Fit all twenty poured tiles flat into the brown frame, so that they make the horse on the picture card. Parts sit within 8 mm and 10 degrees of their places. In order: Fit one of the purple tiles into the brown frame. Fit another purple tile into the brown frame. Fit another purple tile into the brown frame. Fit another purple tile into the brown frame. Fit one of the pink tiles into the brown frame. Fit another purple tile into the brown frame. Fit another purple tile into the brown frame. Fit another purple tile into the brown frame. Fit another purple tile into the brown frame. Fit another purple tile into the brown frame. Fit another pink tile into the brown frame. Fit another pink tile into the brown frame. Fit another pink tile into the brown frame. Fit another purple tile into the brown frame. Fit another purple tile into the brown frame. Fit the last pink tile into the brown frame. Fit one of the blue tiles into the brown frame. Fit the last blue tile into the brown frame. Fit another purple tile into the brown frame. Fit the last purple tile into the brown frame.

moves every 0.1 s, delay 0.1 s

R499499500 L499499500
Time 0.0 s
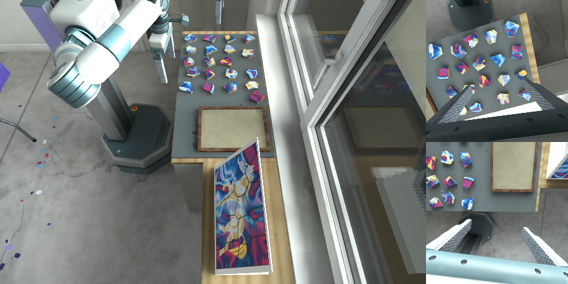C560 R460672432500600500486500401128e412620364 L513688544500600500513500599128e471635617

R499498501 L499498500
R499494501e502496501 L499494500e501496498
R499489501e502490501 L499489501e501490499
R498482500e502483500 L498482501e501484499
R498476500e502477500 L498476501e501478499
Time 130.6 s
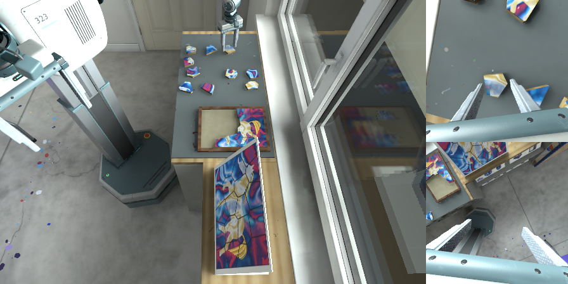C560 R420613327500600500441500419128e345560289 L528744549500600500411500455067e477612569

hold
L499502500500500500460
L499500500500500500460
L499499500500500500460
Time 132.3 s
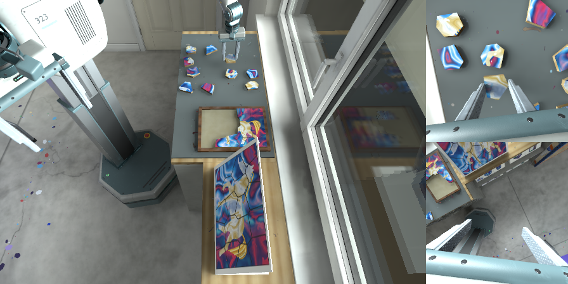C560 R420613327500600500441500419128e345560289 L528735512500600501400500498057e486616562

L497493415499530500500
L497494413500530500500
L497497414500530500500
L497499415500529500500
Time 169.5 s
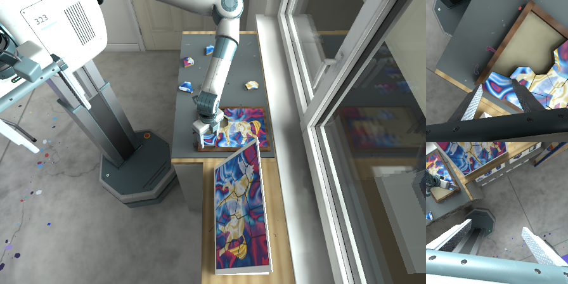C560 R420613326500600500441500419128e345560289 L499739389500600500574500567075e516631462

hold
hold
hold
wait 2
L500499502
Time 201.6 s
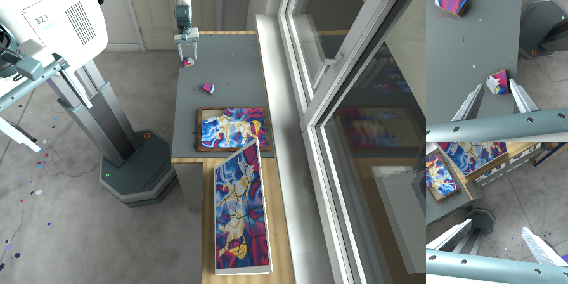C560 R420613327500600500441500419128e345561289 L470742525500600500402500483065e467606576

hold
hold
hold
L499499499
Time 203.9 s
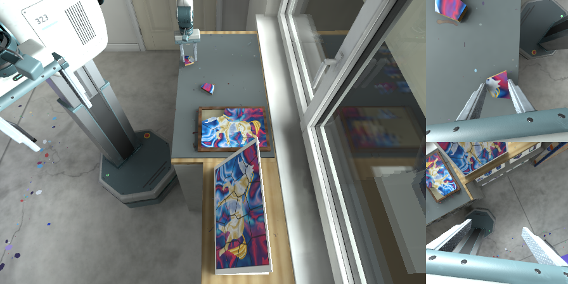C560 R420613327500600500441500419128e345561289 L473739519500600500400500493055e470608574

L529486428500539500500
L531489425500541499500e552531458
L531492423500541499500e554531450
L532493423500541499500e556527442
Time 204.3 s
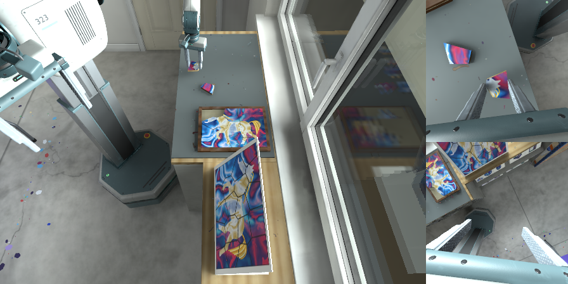C560 R420613326500600500441500419128e345561289 L482735497499600500406500534055e484617563

L532496422500542499500
L532498422500541499500
L532501423500541499500
L531503423500541500500
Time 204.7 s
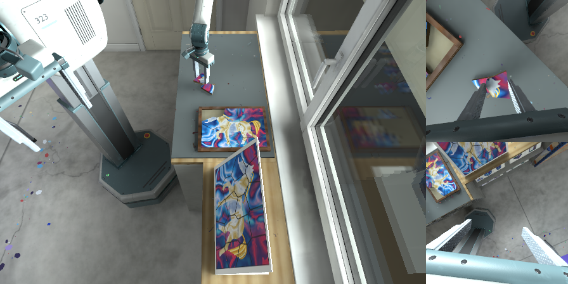C560 R420613327500600500441500419128e345560289 L493734472500600500431500572055e501625542

L531504423500541500500e540511424
L531505423500541500500e536506423
L529506428499539499500
L526506435499535499500
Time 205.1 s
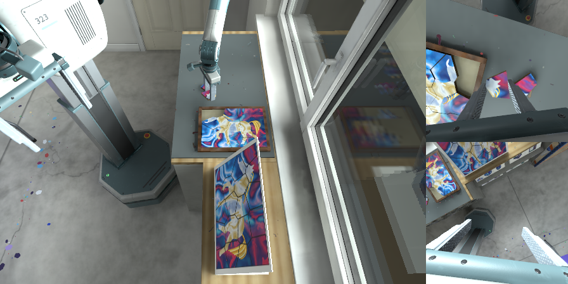C560 R420613326500600500441500419128e345560289 L503736447500600500469499595055e513628518

L519508452499526499500
L512508468500517499500
L506506484500509499500
hold
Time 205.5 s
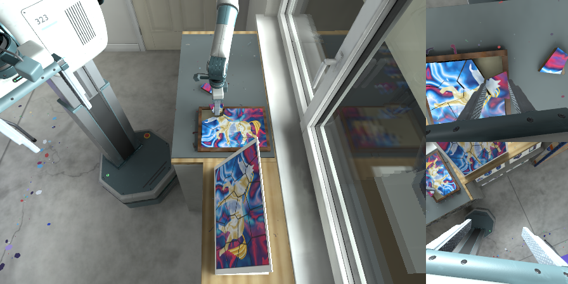C560 R420613326500600500441500419128e345560289 L509738433500600500496500600055e516629507

L501501499
L500500500
hold
hold
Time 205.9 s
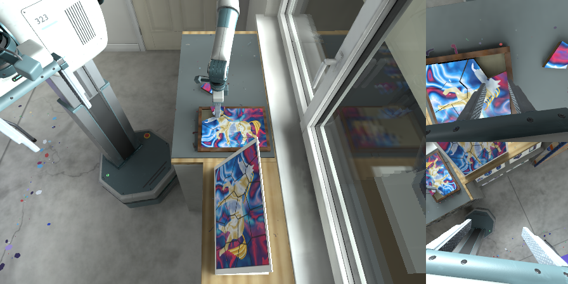C560 R420613327500600500441500419128e345560289 L510739431501600500499500600055e516630505

L499502501
L499504502
L499505502
L499505501
L499505500
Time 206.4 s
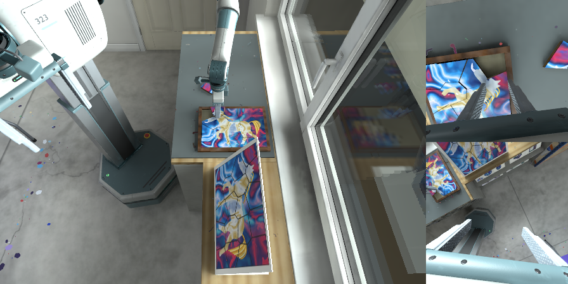C560 R420613326500600500441500419128e345560289 L510741431501600500499500600055e516631505

L499504500
L499503500
L499502500
hold
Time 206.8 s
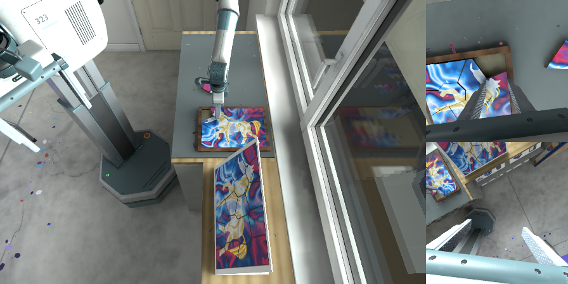C560 R420613326500600500441500419128e345560289 L510742431501600500499500600055e516631504

hold
L500500500
hold
hold
L500500500500500500510
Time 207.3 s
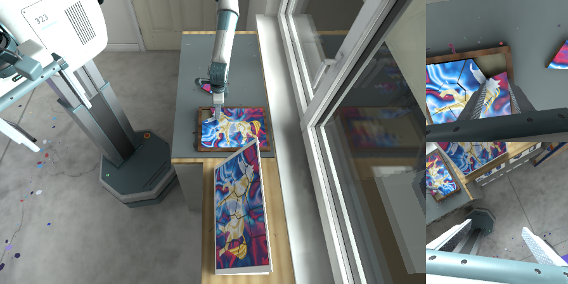C560 R420613327500600500441500419128e345560289 L510743431500600500499500600055e516632504

L500500500500500500509
hold
L499500501
L499499501
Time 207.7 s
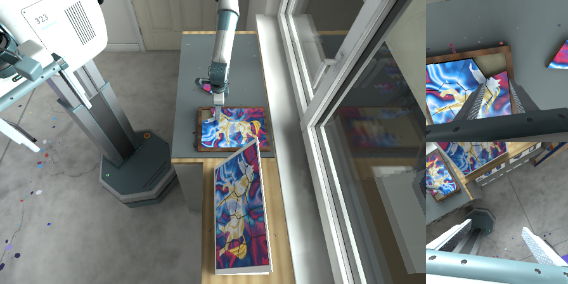C560 R420613326500600500441500419128e345560289 L510743431500600500500500600063e516632504

L498493503500498500500
L497486508500494500500
L492481522500481500500
L487480539500466500505
L482484555500452500500e484492555
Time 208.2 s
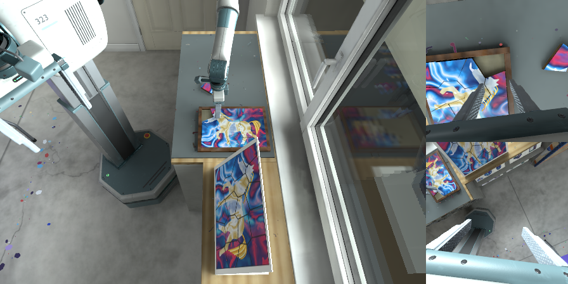C560 R420613326500600500441500419128e345560289 L509740433500600500493500600064e516630507

L480488564500443500507e478493562
L478495568500439500500e473495564
L478500568500437500505e470495562
L479506565500440500500
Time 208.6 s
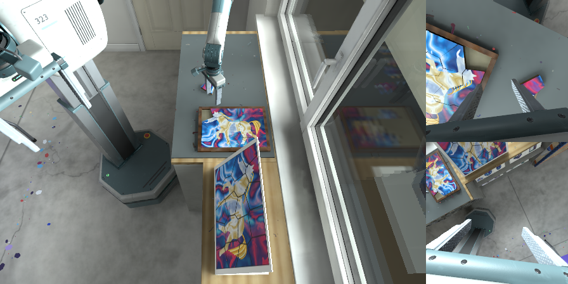C560 R420613327500600500441500419128e345560289 L504736451500600500440500580074e509628526

L480510559500445500500
L484514545500459501500
L489515530500473501500
L494512515500486500500
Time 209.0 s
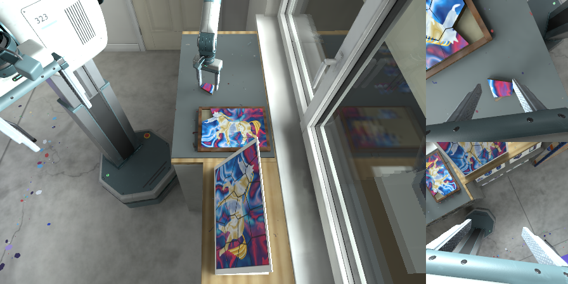C560 R420613327500600500441500419128e345560289 L498738471500600500405500531079e500627543

hold
L499502502
hold
hold
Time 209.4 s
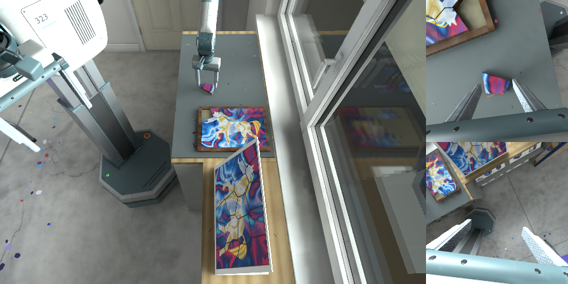C560 R420613326500600500441500419128e345560289 L497742474500600500402500519079e498627546

hold
hold
L499505501
L500511501500499500500
L500513501
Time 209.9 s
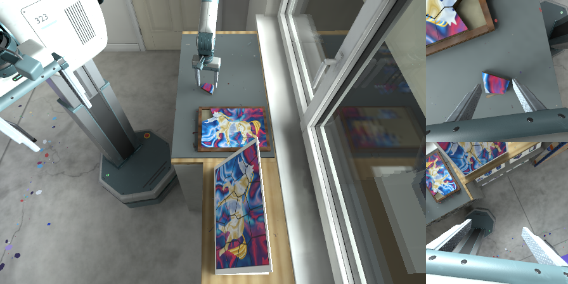C560 R420613327500600500441500419128e345560289 L497742475500600500402500519079e498627546

L499511501
L499506500
L499502500500500500460
L499500500500500500460
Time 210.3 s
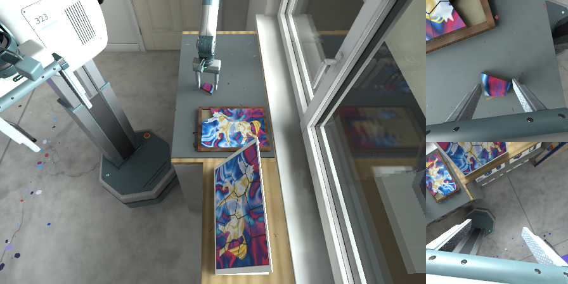C560 R420613327500600500441500419128e345560289 L497746475500600500402500518079e499629544

L499500500500500500460
L499500500500500500490
L499498500500500500490
L499493500500500500490
L499486497500502500500
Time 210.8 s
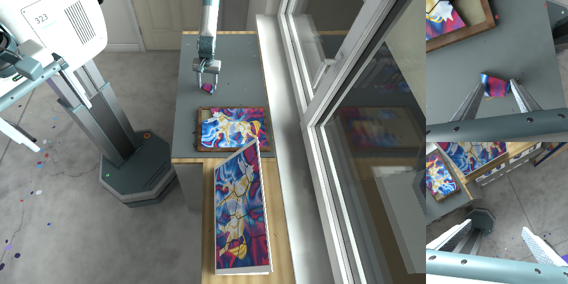C560 R420613327500600500441500419128e345560289 L497746475500600500402500518068e499629544

L498477485500509500500
L498471470500518500500
L498473451500529500500e524501463
L497480436500538500500e532506445
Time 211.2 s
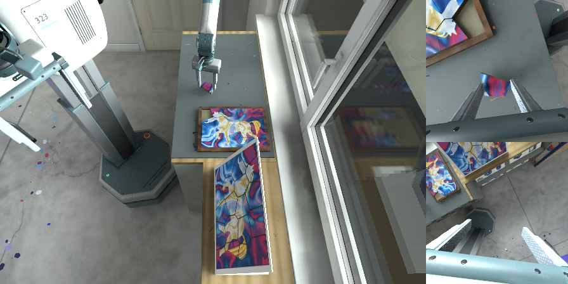C560 R420612327500600500441500419128e345560289 L497738467500600500406500533068e501628541

L497489426500543500500e536509430
L497496423500545500500
L497502427500543499500
L497506436500539499500
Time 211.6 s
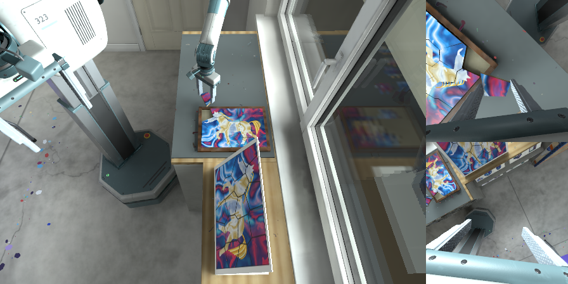C560 R420613326500600500441500419128e345560289 L496736444499600500432499573068e512631518

L497508452499529499500
L497509469499519500500
L498506484499510500500
hold
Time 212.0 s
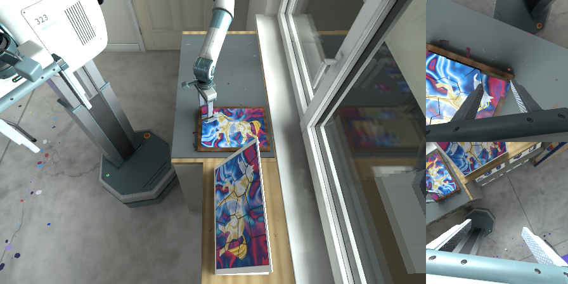C560 R420613326500600500441500419128e345560289 L496739431500600500453500588068e515634506

L499501498
hold
hold
hold
hold
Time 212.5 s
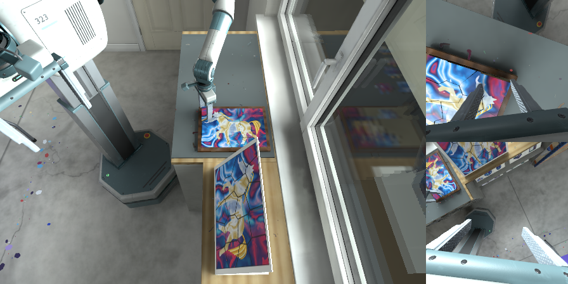C560 R420613326500600500441500419128e345560289 L495740430500600500455500589068e515635504

hold
L499499502
hold
hold
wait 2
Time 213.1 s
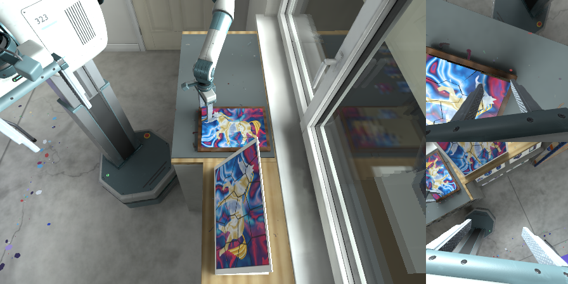C560 R420613326500600500441500419128e345560289 L495740431500600500455500589068e515635505

L501501501
L501504501500501500500
L501505501
L500506501
L500505501
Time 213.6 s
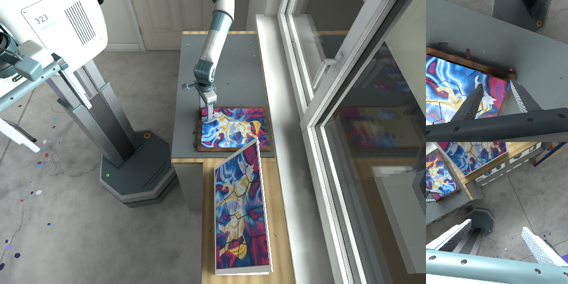C560 R420613326500600500441500419128e345560289 L496741431500600500456500590068e515635504

L499504501
L499503501
L499503500
hold
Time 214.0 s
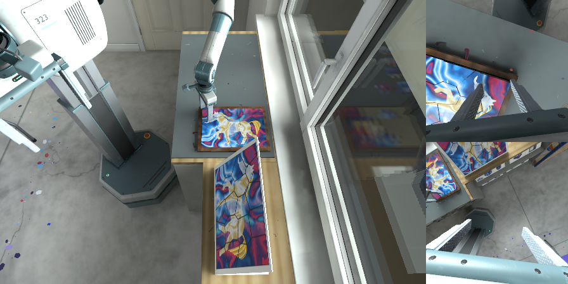C560 R420613326500600500441500419128e345560289 L496743431500600500456500590068e515636504

hold
hold
L499500500500500500510
L499500500500500500509
hold
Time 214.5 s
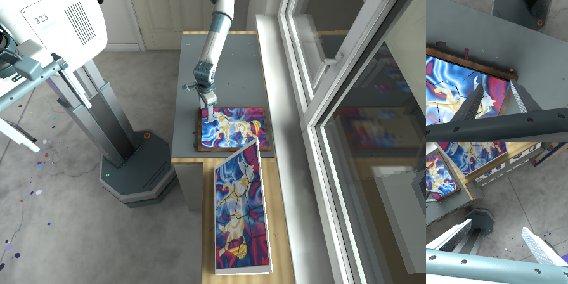C560 R420613326500600500441500419128e345560289 L496743431500600500455501590078e515636504

L499500501
L499499501
L499495501
L499488501501500500517
L500475503
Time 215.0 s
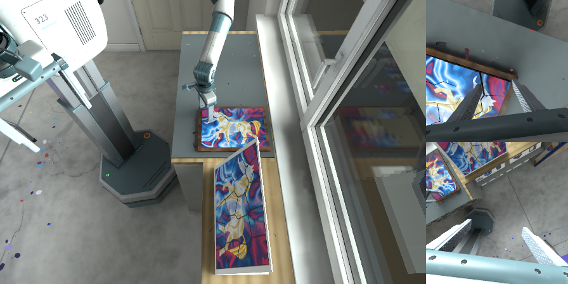C560 R420613326500600500441500419128e345560289 L496742431500600500455500590078e515636504

L499463506500500500520e503478509
L499454516
L499451526500500500517
L499454539
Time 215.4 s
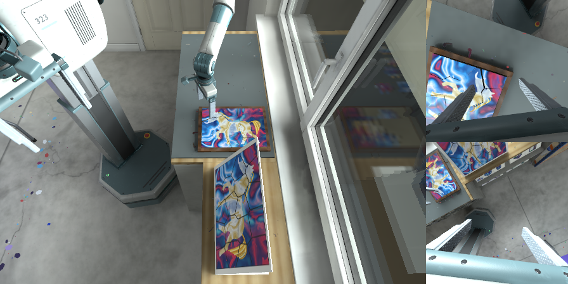C560 R420613326500600500441500419128e345560289 L496731433500600500455500589124e515630508

L499459548
L499466554
L499470557
L498475555
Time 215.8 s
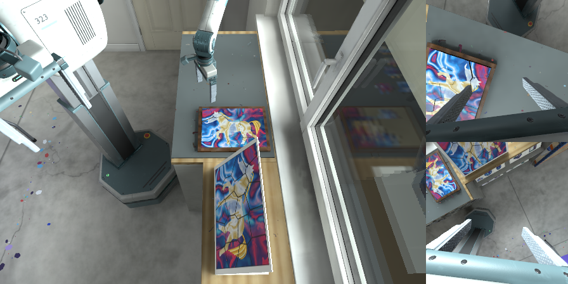C560 R420613327500600500441500419128e345560289 L496717450500600500455501590128e509620529

L498478549
L498483538
L498488527
L499493515
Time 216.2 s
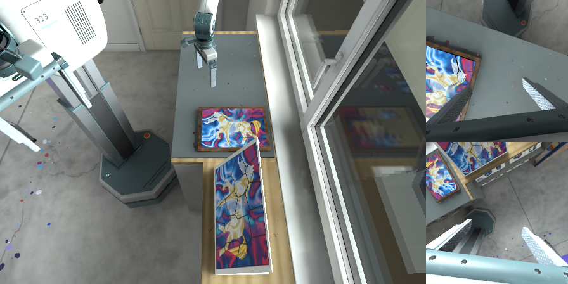C560 R420613327500600500441500419128e345560289 L496712463500600500455500590128e502617542

L499496507
hold
hold
hold
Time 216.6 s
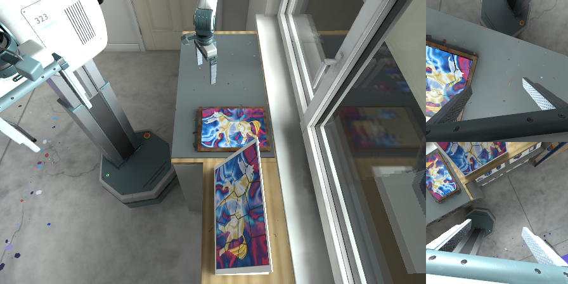C560 R420613326500600500441500419128e345560289 L496710466500600500455500589128e500615546

hold
hold
hold
hold
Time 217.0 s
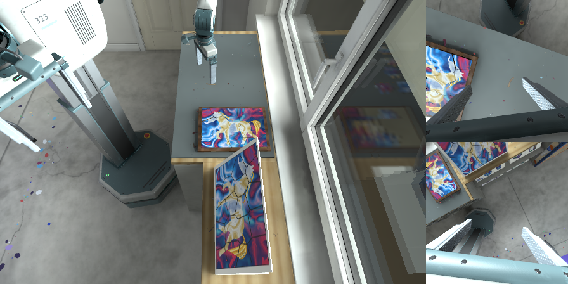C560 R420613327500600500441500419128e345560289 L496710466500600500455500589128e500615546

hold
hold
hold
hold
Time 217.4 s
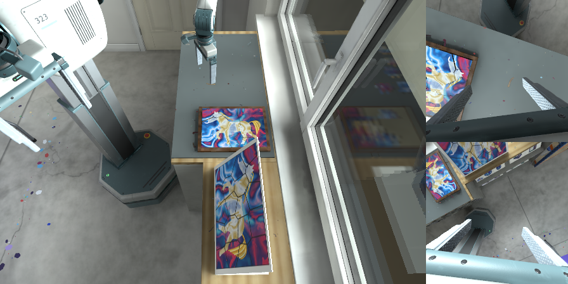C560 R420613327500600500441500419128e345560289 L496710466500600500455500589128e500615546

done
